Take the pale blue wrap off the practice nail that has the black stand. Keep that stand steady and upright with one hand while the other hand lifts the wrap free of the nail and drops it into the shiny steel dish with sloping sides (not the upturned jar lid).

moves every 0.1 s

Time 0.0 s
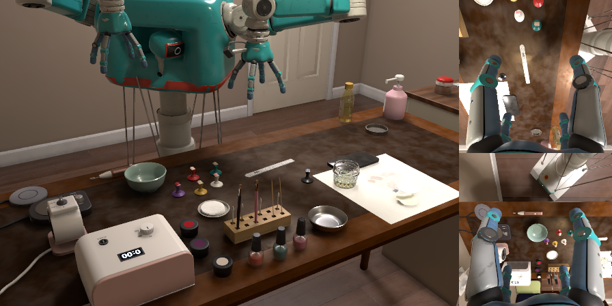C527 R430579536500600501596500473126t500427623i572500623m500572623r428500623e368538572 L520599545501600499404501528126t500573623i573500623m500427623r427500623e584549577

R500499501 L500499501t500499500i498500500m500502500r502500500
Lt500497500i495500501m500505501r504500501
Lt500480506i483500505m500517505r517500505
Lt500473506i483500504m500517504r517500504
Lt500472505i483500504m500517504r518500504
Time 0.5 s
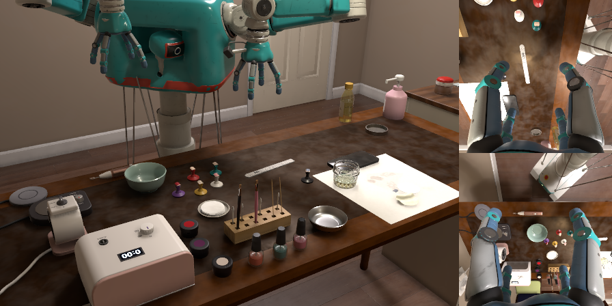C527 R430580536500600501596500473126t500427623i572500623m500572623r428500623e368538572 L520599545501600499404501528097t500552629i558500627m500442627r442500627e584549577

Lt500475501i482500502m500518502r518500502
Lt500482499i482500501m500518501r518500501
Lt500486498i482500500m500518500r518500500
Lt500489497i483500499m500517499r517500499
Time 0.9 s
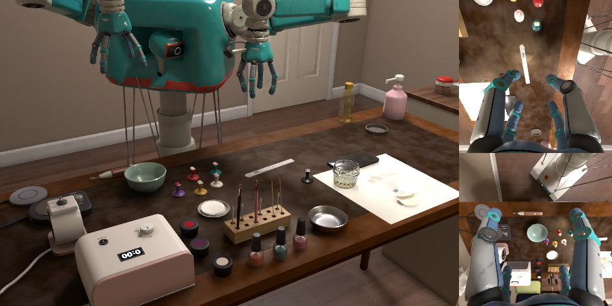C527 R430580536500600501596500473126t500427623i572500623m500572623r428500623e368538572 L520599545501600499404501528055t500530628i539500628m500461628r461500628e584549577

Lt500489496i483500498m500517498r517500498
Lt500492496i487500497m500513497r513500497
Lt500495497i490500497m500510497r510500497
Li493500497m500507497r507500497
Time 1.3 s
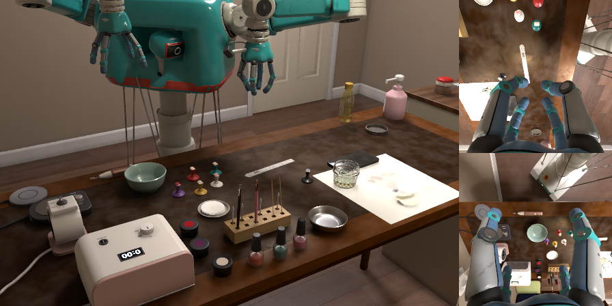C527 R430580536500600501596500473126t500427623i572500623m500572623r428500623e368538572 L520599545501600499404501528031t500520624i524500625m500476625r476500625e584549577

Li495500497m500505497r505500497
Li497500498m500503498r503500498
hold
L500497501
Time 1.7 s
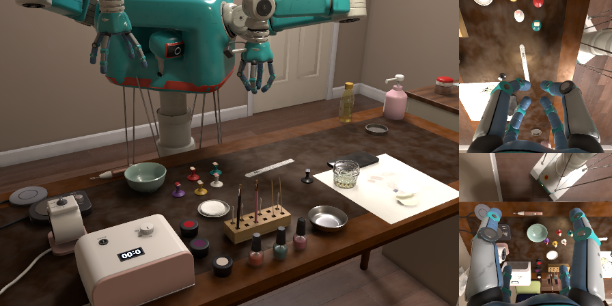C527 R430580536500600501596500473126t500427623i572500623m500572623r428500623e368538572 L520599545501600499404501528026t500520623i520500623m500480623r480500623e584549577

hold
hold
hold
Ri499500499m500499499r501500499
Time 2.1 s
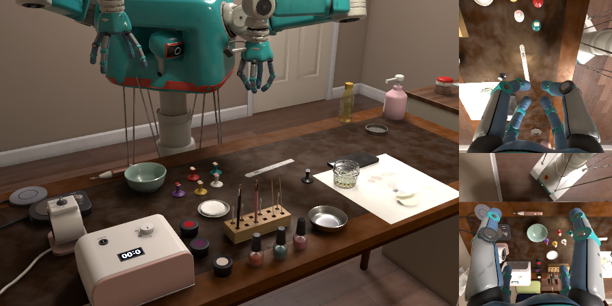C527 R430580536500600501596500473126t500427623i572500623m500572623r428500623e368538572 L520599545501600499404501528026t500520623i520500623m500480623r480500623e584549577

Ri489500503m500489503r511500503
Ri483500505m500483505r517500505
Ri483500504m500483504r517500504
Ri482500503m500482503r518500503
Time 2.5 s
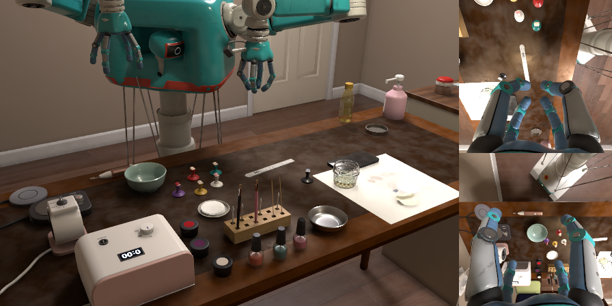C527 R430580536500600501596500473116t500427623i557500627m500557627r443500627e368538572 L520599545501600499404501528026t500520623i520500623m500480623r480500623e584549577

Ri482500502m500482502r518500502
Ri482500501m500482501r518500501
Ri482500499m500482499r518500499
Ri486500499m500483499r514500499
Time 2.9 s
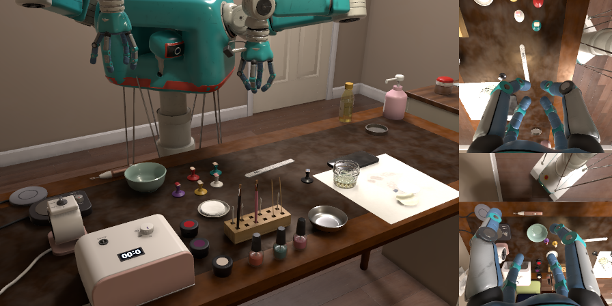C527 R430580536500600501596500473096t500427623i537500628m500537628r463500628e368538572 L520599545501600499404501528026t500520623i520500623m500480623r480500623e584549577

Ri490500498m500483497r510500498
Ri492500498m500483496r508500498
Rt500499499i494500497m500484495r506500497
Rt500498499i495500497m500484494r505500497
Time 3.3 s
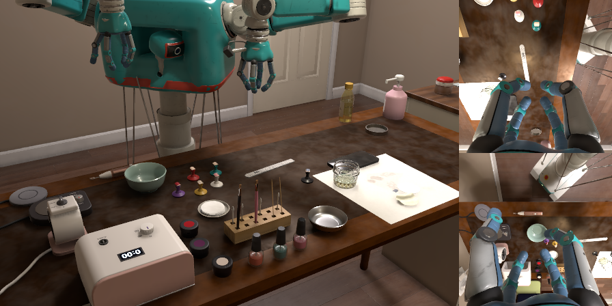C527 R430580536500600501596500473079t500427623i528500626m500520625r472500626e368538572 L520599545501600499404501528026t500520623i520500623m500480623r480500623e584549577

Rt500498500i495500497m500485493r505500497
R500498501m500485492
R500497501m500486491
Rm500487491
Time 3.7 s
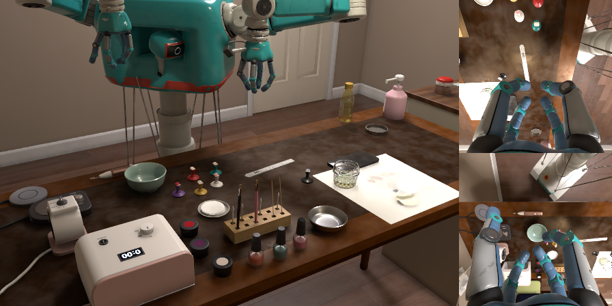C527 R430579537500600501596500473063t500425623i523500623m500501615r477500623e368538572 L520599545501600499404501528026t500520623i520500623m500480623r480500623e584549577

Rm500487490
Rm500488489
Rm500489489
R502502503498496501500m500490488 L503502499
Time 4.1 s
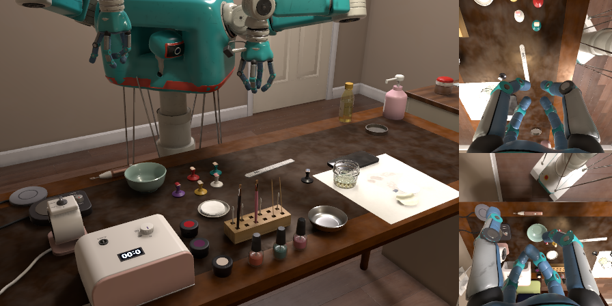C527 R430579536500600501596500473051t500425623i523500623m500489605r477500623e368538572 L520599545501600499404501528026t500520623i520500623m500480623r480500623e584549577

R505508505495490503500m500493490 L509507495
R507512507492486505500m500496492 L514511491500499500500
R507512508491484506500m500498493 L517514488500498500500
R506512508491484506500m500499494 L521517485500498500500e492467513
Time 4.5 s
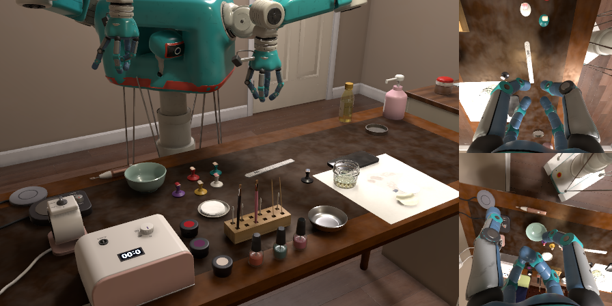C527 R432585539494599489600506494044t500425623i523500623m500482593r477500623e368538572 L526605540501600500403501526026t500520623i520500623m500480623r480500623e584542582

R507511508492484505500m500499494 L524519483500498500500e493474509
R507511508492484505500m500500494 L525519483499498501500e498492504
R507512507492484505500m500500495 L526520482499498501500e502504500
R507512507491484505500m500500495 L526521481500498500500e503509497
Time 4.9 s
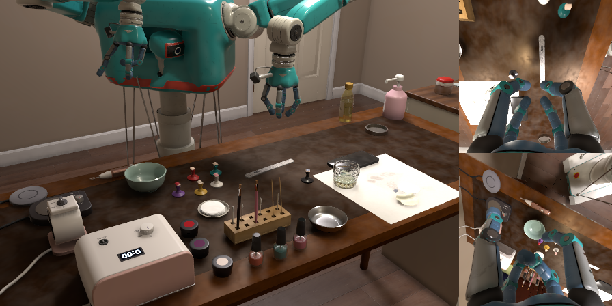C527 R435590542491596475598514516043t500425623i523500623m500482586r477500623e369539572 L537614532500600500403500523026t500520623i520500623m500480623r480500623e583537584

R505511508491485505500m500500495 L526522483500497500500e504515495
R505511508492485506500m500501495 L526521483e506520496
R507512508492484506500m500501495 L526520482499498500500e506523496
R507512507491484505500 L524522483500498500500e506527495
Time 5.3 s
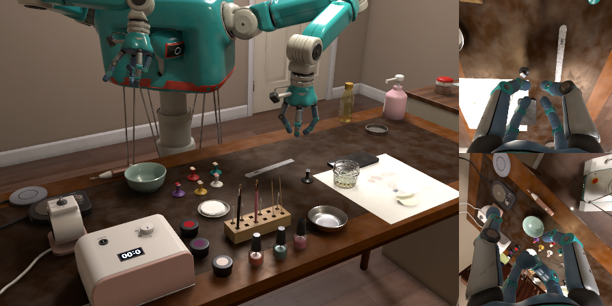C527 R438596544491591460590525536044t500425623i523500623m500483580r477500623e370539571 L548624524500600500402500520026t500520623i520500623m500480623r480500623e585545582

R505511507491485505500 L521524484500498500500e505528494
R505512508492485505500m500500499 L517526488e505528496
R506512508492484506500 L511527493
R506511508492484506500 L505525497500499499500
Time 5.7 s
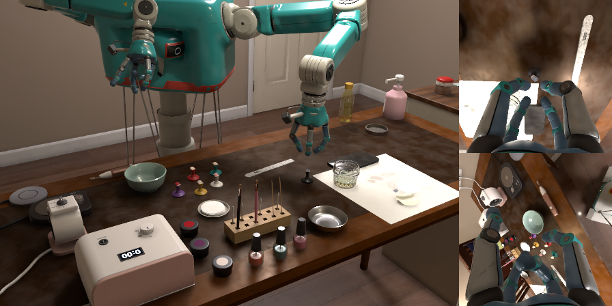C527 R440601547495585448577537552044t500425623i523500623m500483579r477500623e372539571 L555635520500600501402500518026t500520623i520500623m500480623r480500623e587557580

R506512508492484505500 L502521499
R506512507492484505500 L501516500499500500500
R506512508492485505500 L500513501
R504509507493488504500 L499508501
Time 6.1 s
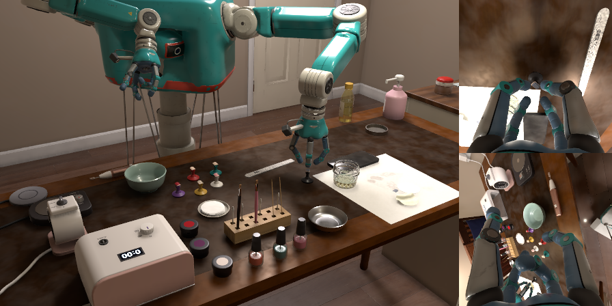C527 R443606550502578438561549563044t500425623i523500623m500483579r477500623e374540571 L555642520500600500402500518026t500520623i520500623m500480623r480500623e587563579

L500503501
hold
hold
hold
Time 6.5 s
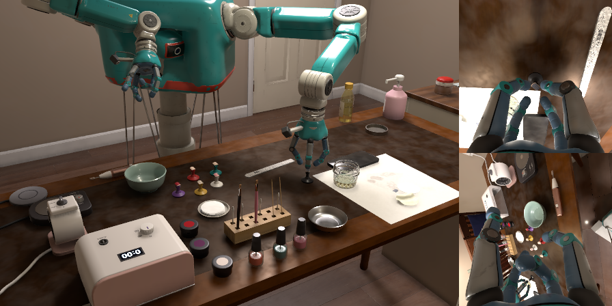C527 R443607550503577436559550563044t500425623i523500623m500483579r477500623e374541570 L555643520500600500402500518026t500520623i520500623m500480623r480500623e587564579

L500507501
L501516501
L501518501
L501514501
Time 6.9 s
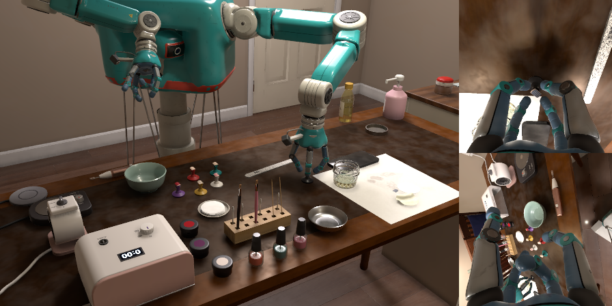C527 R443607550503577436559550563044t500425623i523500623m500483579r477500623e374541570 L555649520500600500402500518026t500520623i520500623m500480623r480500623e587568579

L500510501
L500508501
L500504500
hold
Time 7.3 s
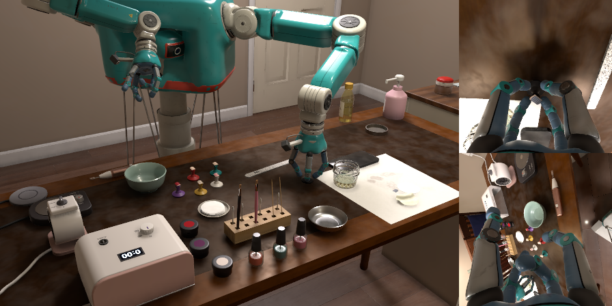C527 R443607550503577436559550563044t500425623i523500623m500483579r477500623e374541570 L555653520500600500402500518026t500520623i520500623m500480623r480500623e587571579

L500499500
hold
Lt500492500i493500501m500507501r507500501
Lt500489501
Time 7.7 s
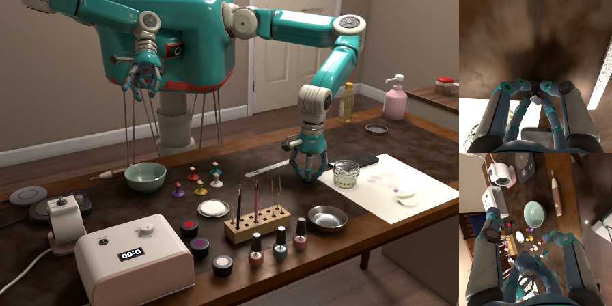C527 R443607550503577436559550563044t500425623i523500623m500483579r477500623e374541570 L555653520500600500402500518025t500519623i519500623m500481623r481500623e587571579

Lt500488500i493500501m500507501r507500501
Li493500500m500507500r507500500
Li492500499m500508499r508500499
Lt500498499m500508498
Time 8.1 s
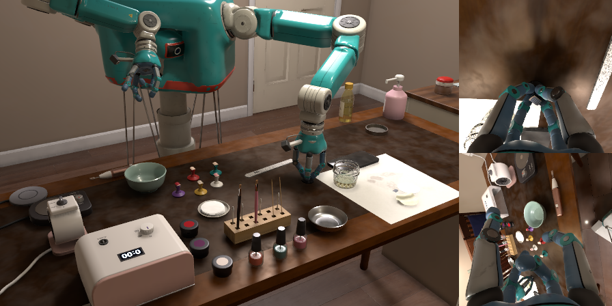C527 R443607550503577436559550563044t500425623i523500623m500483579r477500623e374541570 L555653520500600500402500518007t500508624i510500624m500488625r489500625e587571579

Lt500497498m500510497r507500498
Lt500495497i495500498m500512495r510500496
Lt500494497i493500497m500513495r513500494
Lt500492496i491500495m500515492r515500492
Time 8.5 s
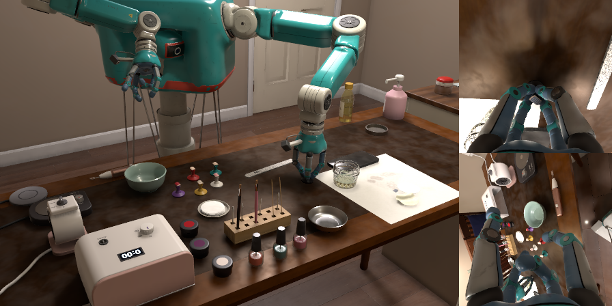C527 R443607550503577436559550563044t500425623i523500623m500483579r477500623e374541570 L555653520500600500402500518005t500508624i509500624m500490625r490500625e587571579

Lt500491495i489500494
Lt500490495i488500493m500515492r515500492
hold
R501500501499499501500 L499498501
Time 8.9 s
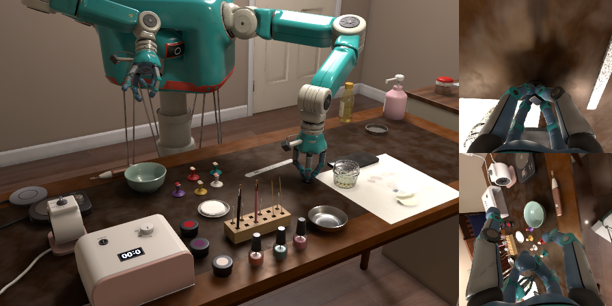C527 R443607550503577436559550563044t500425623i523500623m500483579r477500623e374541570 L555653520500600500402500518004t500507624i508500624m500490625r490500625e587571579

R502504503496493502500 L493493504
R504509506493487504500 L485488508
R505511508492485505500 L473490514
R505512509492484506500 L463495518
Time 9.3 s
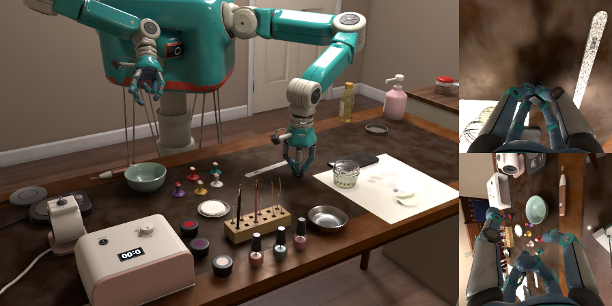C527 R445611552510571430543560567044t500425623i523500623m500483579r477500623e376542570 L547650524500600500402500518004t500507624i508500624m500490625r490500625e587570579

R505512508492484506500 L458498520
R505512507491484505500 L456498520
R505512508491484505500 L456498521501500500500
R505512508492484506500 L457498521
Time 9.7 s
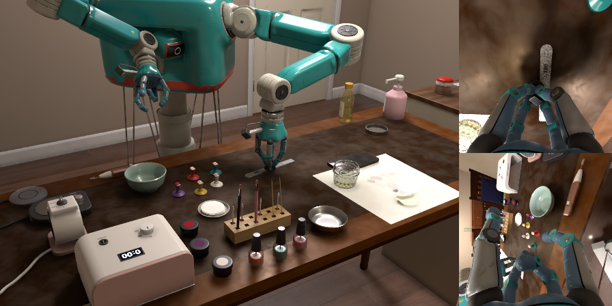C527 R447617555522563426522571567044t500425623i523500623m500483579r477500623e379543570 L528649532500600500402500518004t500507624i508500624m500490625r490500625e585577575

R504511507492484506500 L457499520
R504511507491484505500 L456499520
R505512508491484505500e509504499 L456498520
R505512508492485505500e509503499 L456498519
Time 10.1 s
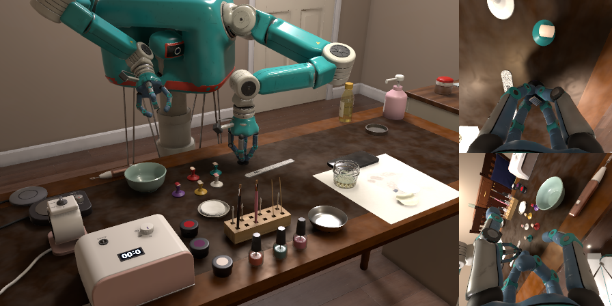C527 R449622558536556425500580560044t500425623i523500623m500483579r477500623e382545569 L509649541500600500402500518004t500507624i508500624m500490625r490500625e578589568

R505512507492485505500e508504499 L456499515
R504512507492484505500 L454499511500501500500
R504512507491484506500 L453499506
R504511507491484506500 L454499502
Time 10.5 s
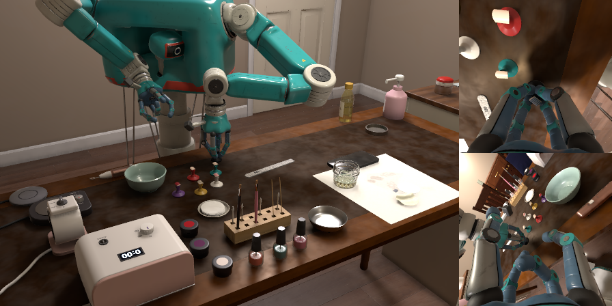C527 R451627560547551428483585549044t500425623i523500623m500483579r477500623e385547569 L492649544500600500402500519004t500507624i508500624m500490625r490500625e562602558

R505511507492485505500 L458499499
R504510507493486505500e502509499 L462499497e465503478
R502506504495491503500 L469500498e471499482
R501502502 L475501498500501501500
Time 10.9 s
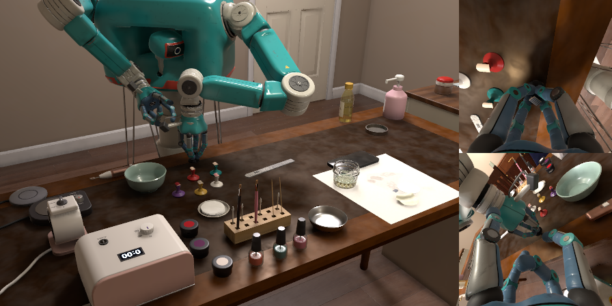C527 R453631563558547433469588535044t500425623i523500623m500483579r477500623e387550569 L474650543500600500402500519004t500507624i508500624m500490625r490500625e546605549

L483503499
L490504500
L495505500
L499505500
